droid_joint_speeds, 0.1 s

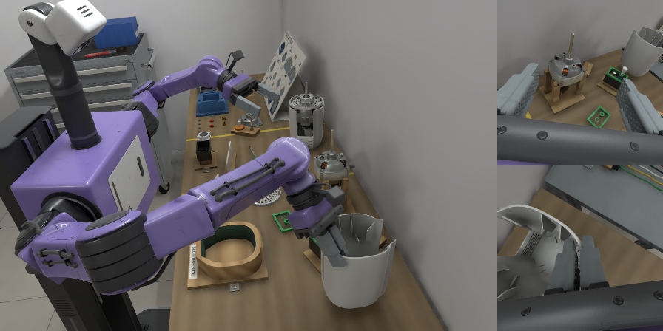R joints 123 34 64 96 50 102 65, 603 -207 199, 44 -36 -82, -63 -78 0, 9. L joints 120 110 85 142 83 48 -3, 448 275 304, 82 -47 -32, -49 -87 3, 94. Torso joints 642. Base. Camera 522 -729 763, -12 83 -55, 99 8 -9

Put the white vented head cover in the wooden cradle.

[0.52, 0.39, 0.20, 0.29, 0.36, 0.00, -0.99, 1.00, 0.00, -0.01, 0.00, 0.00, -0.01, 0.00, 0.01, 0.00, 0.000, 0.000, 0.000, 0.00]
